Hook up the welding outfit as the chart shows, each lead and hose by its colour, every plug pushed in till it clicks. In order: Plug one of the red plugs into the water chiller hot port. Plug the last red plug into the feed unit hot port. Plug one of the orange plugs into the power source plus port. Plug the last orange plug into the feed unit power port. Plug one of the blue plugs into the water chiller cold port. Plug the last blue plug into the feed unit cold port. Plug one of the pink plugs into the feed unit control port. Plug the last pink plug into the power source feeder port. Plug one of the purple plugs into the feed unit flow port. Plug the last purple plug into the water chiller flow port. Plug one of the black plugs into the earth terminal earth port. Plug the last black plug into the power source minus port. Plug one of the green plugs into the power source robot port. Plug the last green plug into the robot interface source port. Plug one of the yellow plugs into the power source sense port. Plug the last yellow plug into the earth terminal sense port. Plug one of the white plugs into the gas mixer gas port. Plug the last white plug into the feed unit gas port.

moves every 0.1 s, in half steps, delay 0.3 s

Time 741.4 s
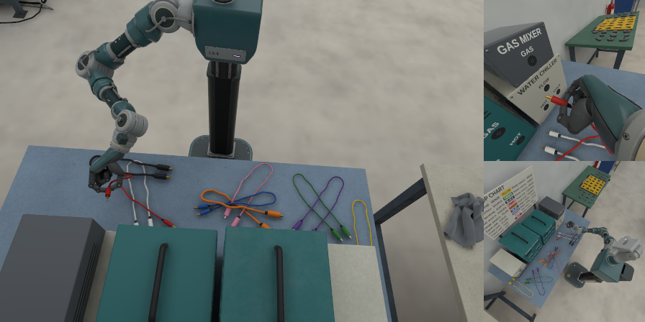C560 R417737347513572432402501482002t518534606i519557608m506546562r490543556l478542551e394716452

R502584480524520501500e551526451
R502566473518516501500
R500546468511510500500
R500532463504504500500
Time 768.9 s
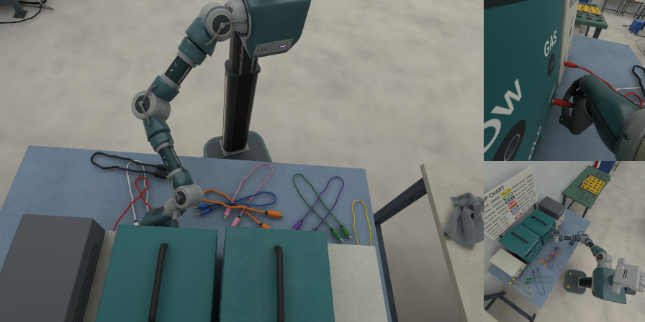C560 R448769322493588452401500514002t513535606i518557608m506545563r490544555l478542551e444712415

R506496492
R504498490
R504500490
hold
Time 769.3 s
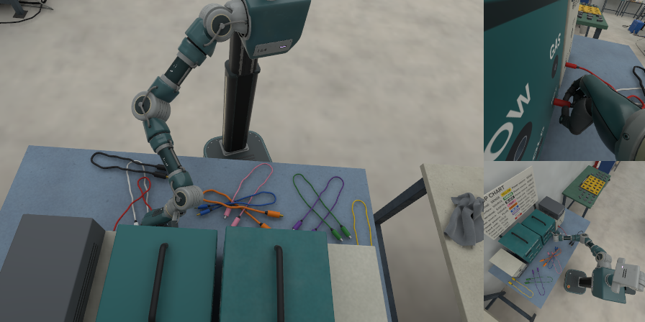C560 R448769321493588452401500514002t513535606i518557609m506545563r490544555l478542551e444712415

hold
R502498500
R500498508t505515493i503485491
R500498508t501505497i501494497
Rt499500500i500501500
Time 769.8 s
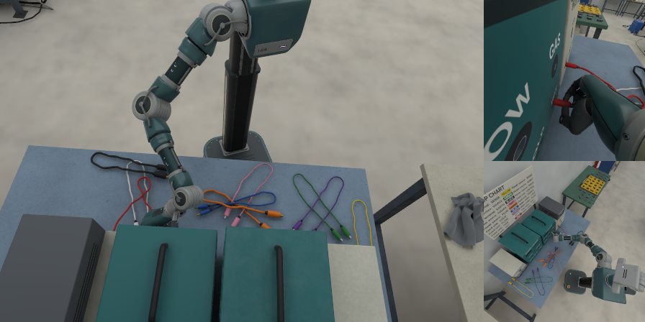C560 R448769321493588452401500514002t513534606i518557609m506545563r490544555l478542551e444712415

Rt499499500
Rt500497500i500501499
Rt500497501i500502500
R500498504t500494501i499507500m500499502r500499501l500499501
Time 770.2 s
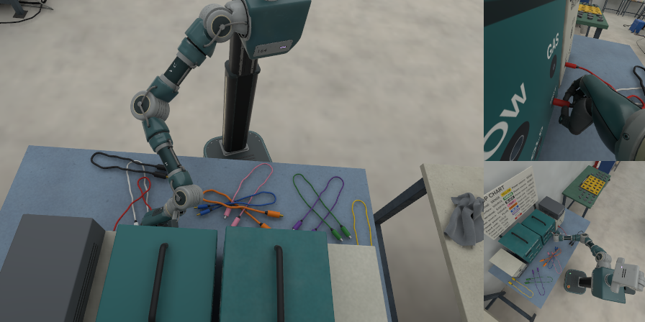C560 R448769321494587452401500514003t513534606i518559609m506545563r490544555l478542551e443711415

Rt501491499i498510499m500499505r500496503
Rt502494499i499507499m500500506r500496505l500498505
Rt503499499m500500506r500499506l501499504
R502496504m500500506r500500504l501498504
R502486510m500499505l501500504e490488500
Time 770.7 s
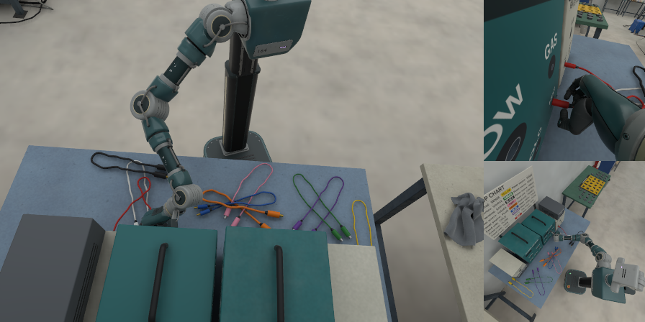C560 R448769322494588452401500514016t514525606i517567608m506544566r490541558l478541552e443711416

R504474516r500500502
R504462522r500500502l500500502
R504456530r500500502l500500501
R503452542500498500500r500500502
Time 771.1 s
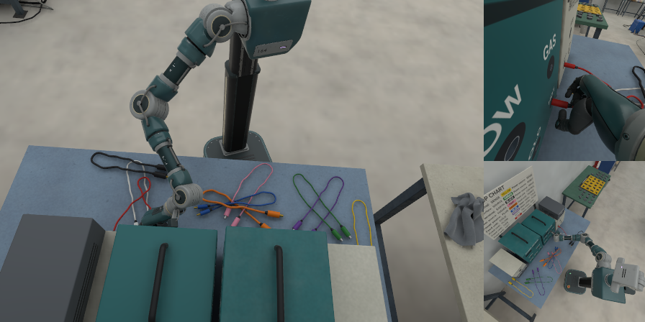C560 R448767323494587452401500514016t516525606i517569608m506544573r490540563l479539558e441709416

R505452554500496500500
R503452564500494500500
R503452572500492500500
R503452578502492500500e446432535
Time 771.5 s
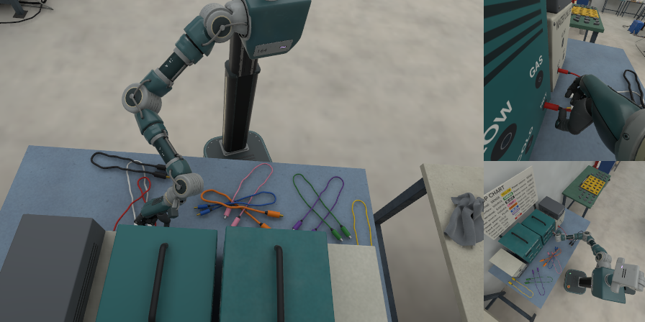C560 R448758330494587452401500513016t517526606i517569608m506543574r490540565l479539559e433704421

R505454576502492500500
R503460566500492500500
R503468552500494500500
R504480532
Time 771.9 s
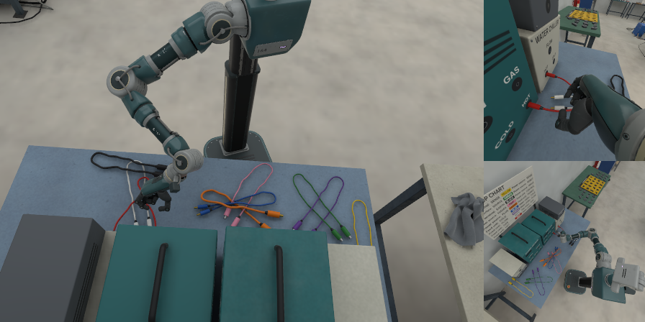C560 R449749343496587451400500508016t517526606i517569608m506543574r490540566l479539559e425695427

R502492512
hold
hold
hold
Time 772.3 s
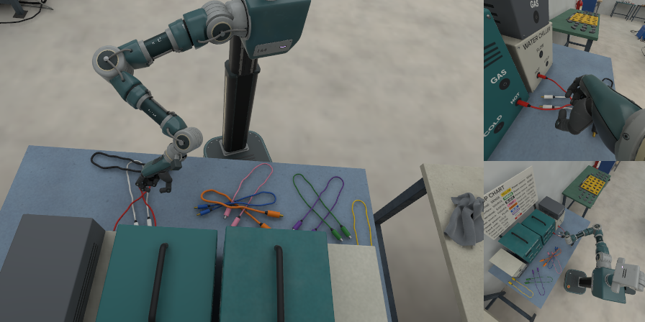C560 R449743353498587451400500504016t517526606i517569608m506543574r490540566l479539559e419683431

R502498502e502514506
R504498502e504538516
Re508556524
Re512564528
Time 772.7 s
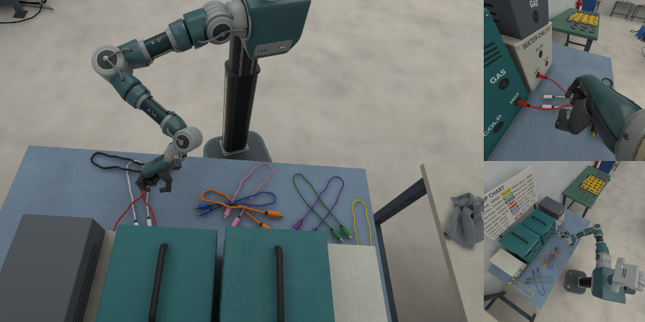C560 R449743353498587451400500504016t517526606i517569608m506543574r490540566l479539559e419683432

Re518572530
Re526578532
Re534582530
Re540582528
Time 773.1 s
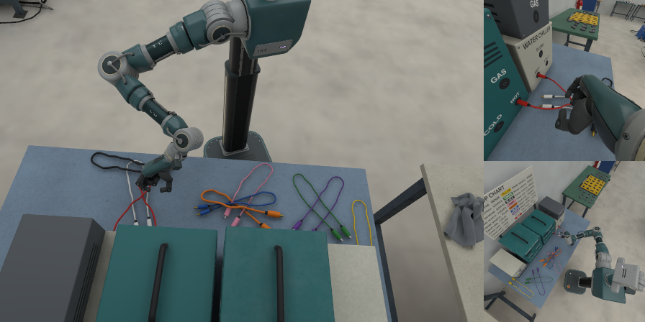C560 R449743353499588452400501504016t517526606i517569608m506543574r490540566l479539559e420693435

R502500500e548580527
Re554578525
Re560574523
Re566572521
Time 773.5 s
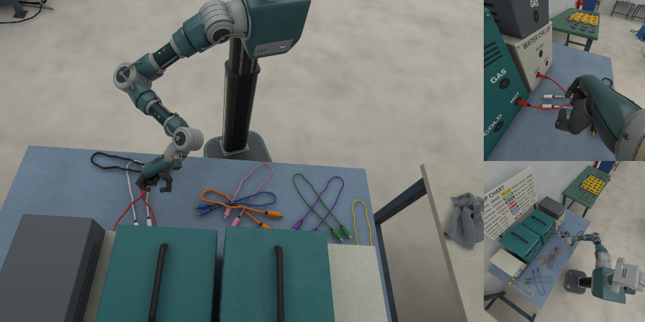C560 R449743354498588452400500504016t517526606i517569608m506543574r490540566l479539559e430714443

Re570566517
Re574562513
R502498502e572552509
Re546532507
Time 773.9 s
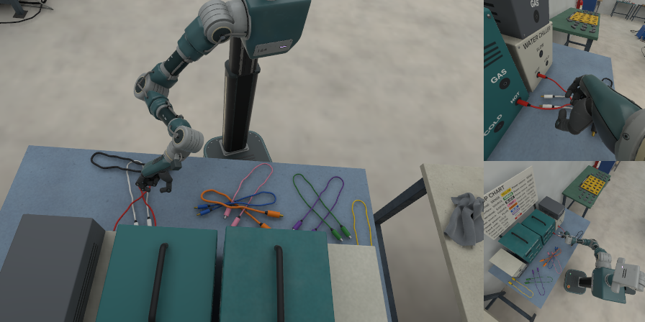C560 R449743353498588452400501504016t517526606i517569608m506543574r490540566l479539559e443729447

hold
hold
hold
Rt501498503i499502504
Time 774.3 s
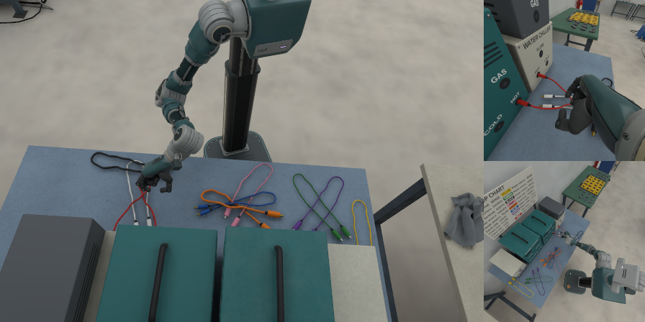C560 R449743353498588452400500504016t517526606i517569608m506543574r490540566l479539559e453736447

Rt501491512i498512513
Rt503477517i498526516
Rt499470513i500528510
Rt500474505i501521502
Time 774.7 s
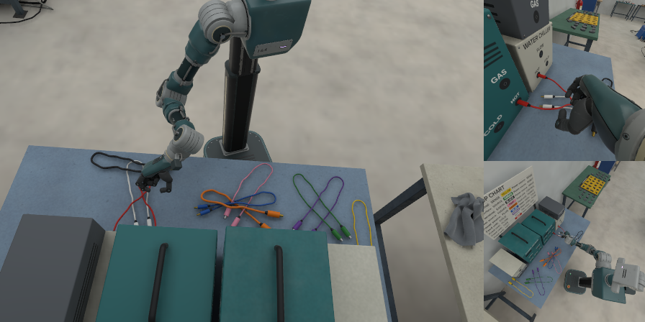C560 R449743353498588452400500504018t517524608i516571611m506543574r490540566l479539559e453736448

Rt498486500i501510499
Rt498494499i500504499
hold
R502498502500498500500t499505501i500499501
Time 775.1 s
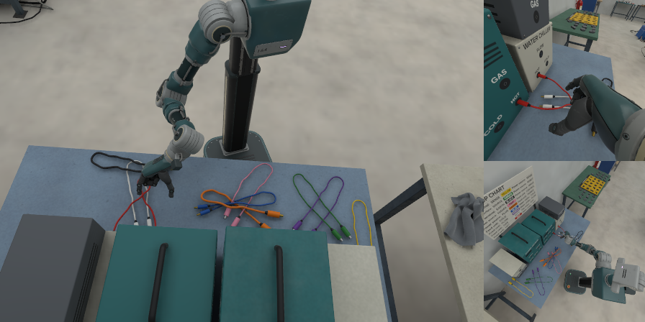C560 R449743353498588452400500504064t517494624i515602625m506543574r490540566l479539559e453736448

R518500502498490500500t499504501i499495501
R536502504498482500500t500505501i500494502
R556506505498472500500t500508500i500491501
R566508503496466500500t500512500i500491500
R572508503496462500500t500511500i500490500e490498524
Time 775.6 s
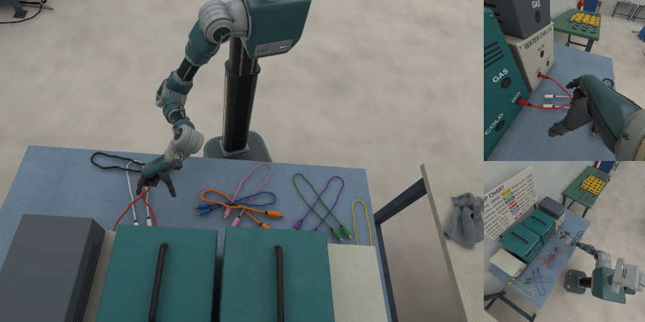C560 R451743353500587451400500500065t515492624i515602625m506543574r490540566l479539559e453736449

R574508503496460500500t500511500i500489500e486496522
R574506501496460498500t500512500i500488500e488496518
R574506501496462498500t500511500i500490500e490496516
R574506501496462498500t500510500i500489500e490494512
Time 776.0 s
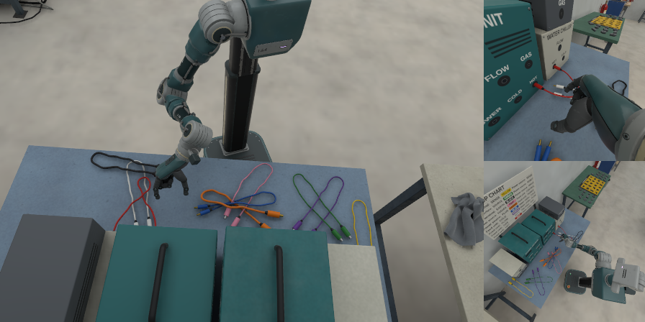C560 R464745354511586451402500479048t516504625i515591625m506543574r490540566l479539559e453737453

R574508503496460498500t500501500i500497500e488494510
R572508503496460498500t500511498i501486498m500500498r500500498l500500499e486492506
R572508501496462498500t500501500i500497500m500500501r499500500l500500501e486492500
R572506501498462496500t500503499i500495499m500500501l500500501
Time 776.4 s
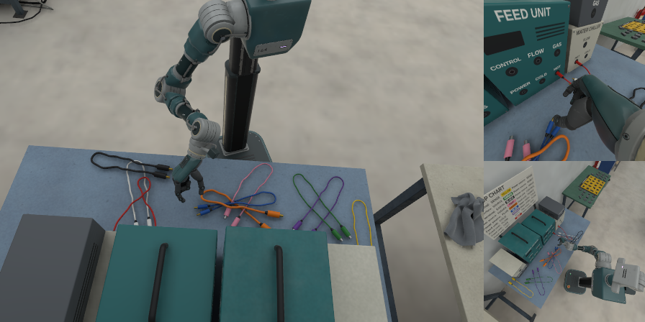C560 R482746353527585454414500449026t515518625i515575626m506543574r490540566l479539559e451736455

R574506499498460496500t499499501i499504501r500500501
R574506499496460496500
R574508501496462496500i500502500
R574508501498462496500e488488474
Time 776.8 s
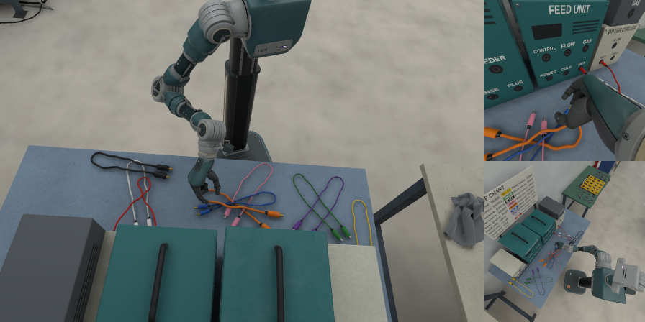C560 R496748354539584461429500429020t515522624i515569625m507543574r490540566l479539560e449735455

R572508499498462498500
R572508499498462498500
R574510499498462496500
R572520497498468496500
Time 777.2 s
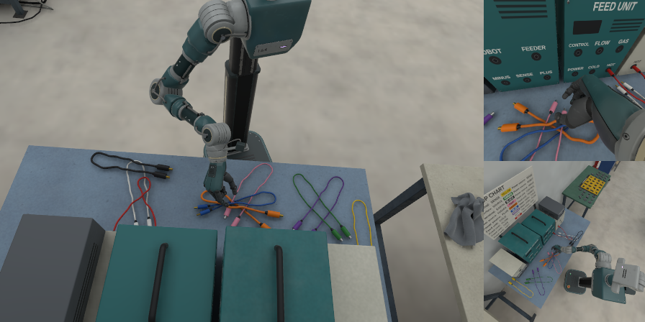C560 R512750353550582473452500412021t515522625i515571625m507543574r490540566l479539560e448733450

R570534495500474498500
R562544495500484498500
R550548495
R530536500
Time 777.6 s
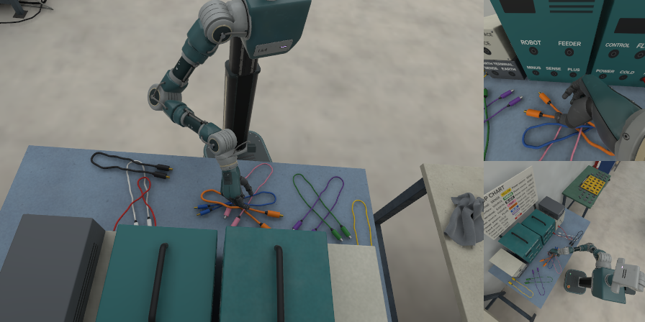C560 R529754353558580487479500402021t515522625i515571625m507543574r490540566l479539560e451733441

R512514502
hold
R500498502500500500500
hold
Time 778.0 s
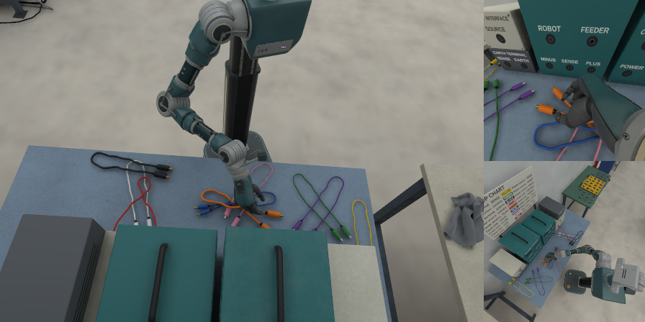C560 R538762352559580490484500401021t515522625i515571625m507543574r490540566l479539560e457736441

R508506500
R514518498
R520528498
R524534498
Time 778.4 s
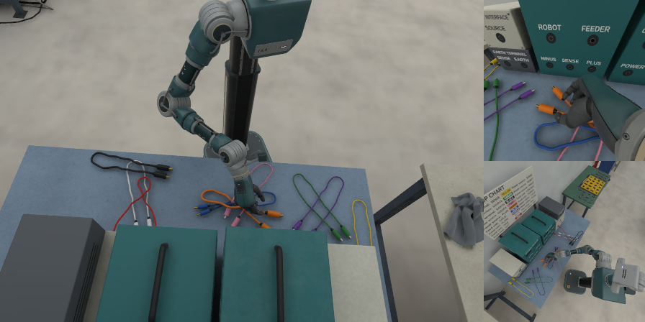C560 R538762352559580490484500401021t515522625i515571625m507543574r490540566l479539560e457736441

R526536498
R524534496
R520528496e516504494
R518522498
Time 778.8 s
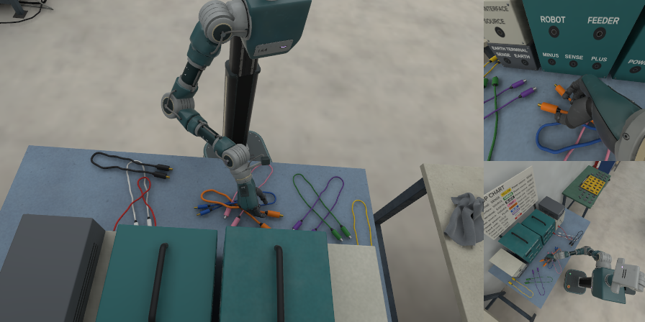C560 R542769351559580490484500401021t515522625i515571625m507543574r490540566l479539560e462739441

R512516500
R510512502
R506506502
hold
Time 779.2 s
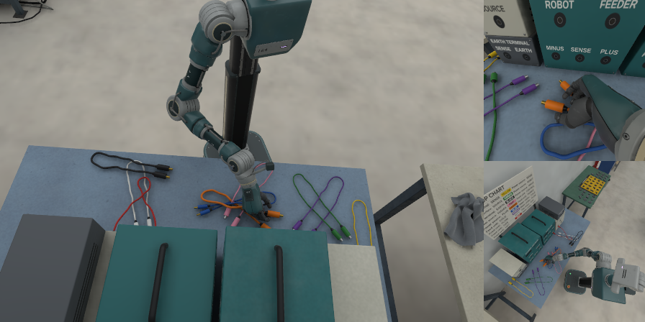C560 R546774350559580490484500401021t515522625i515571625m507543574r490540566l479539560e465740441

hold
Rt500504499
Rt501507499i500496500
Rt500506500
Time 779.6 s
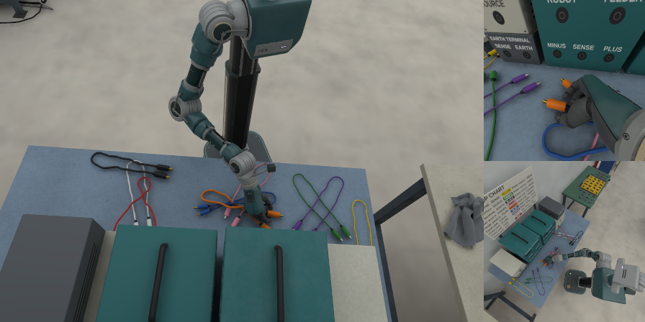C560 R547776350559580490484500401020t515522625i515571625m507543574r490540566l479539560e466740441

Ri500496500
Rt500503500i500496500
Rt500504500i500496500
Rt500505500i500496500
Rt500502500i500496500
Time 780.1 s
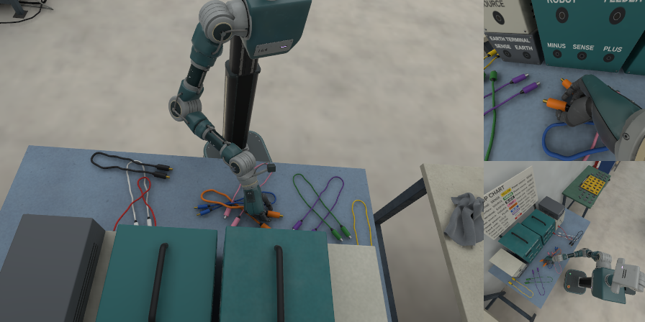C560 R547776350559580490484500401012t515528625i515567625m507543574r490540566l479539560e466740441

Rt501509497i501491497m500500499r500500499l500500499
Rt502520493i503481493m500500497r500500497l501500497
Rt503530487i505472488
Rt503530486i505472487m500500497r500500497l501500497
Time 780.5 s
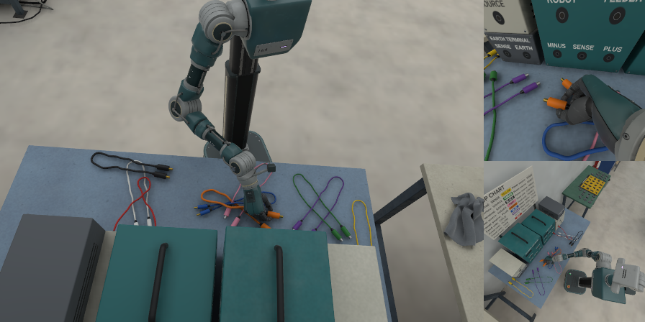C560 R547776350559580490484500401008t515531625i515565626m507543574r490540566l479539560e466740441

Rt503531486i505471487m500500497r500500497
Ri506470486m500500497r500500497l500500498
Rt504531486i505469485m500500497r500500497l500500498
Rt504532485m500500497r500500497l500501498
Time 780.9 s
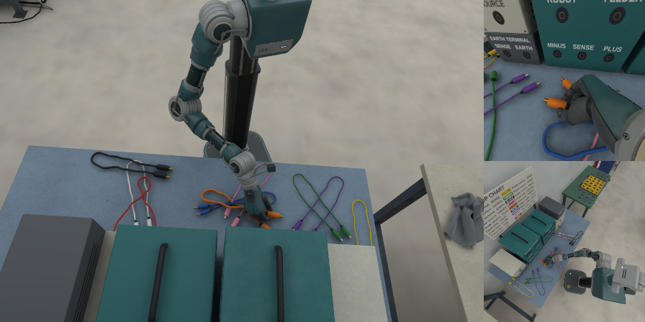C560 R547776350559580490484500401005t515533624i516563625m507544571r490540562l479539556e466740441

R502498502i506468485m500500497l500501498
R502490502m500500497r500501498l500501498
R502478502m500500497l500501498
R500458502
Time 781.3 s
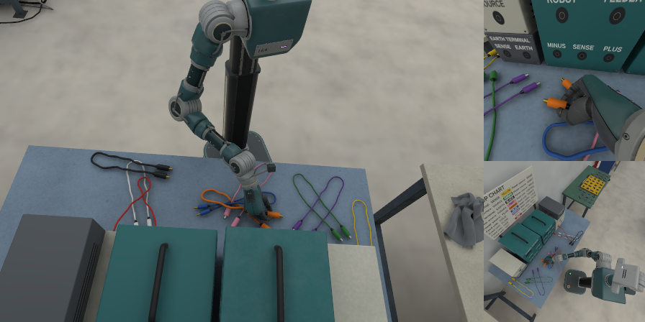C560 R547776350559580490484500401005t515533624i516563625m507544567r490540559l479540554e466740441

R502440502t505532485m500501498r499501499l500501499
R504420502500500498500
R510406502500502496500
R518398504498504492500r500502499
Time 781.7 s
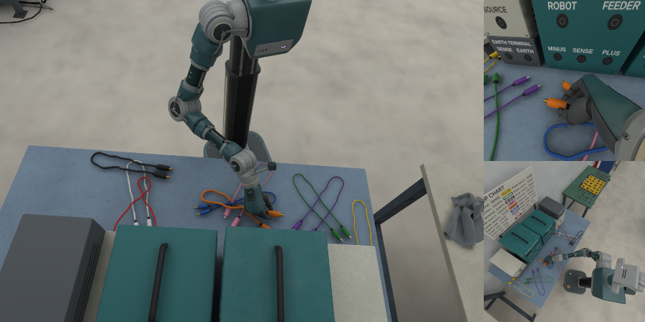C560 R547770350559580490484500401005t515533624i515563625m507544563r490541557l478541552e465740439

R526398504498504486500e514498474
R530398504496506482500e520498474
R532398504496506482500
R536400504494506480500
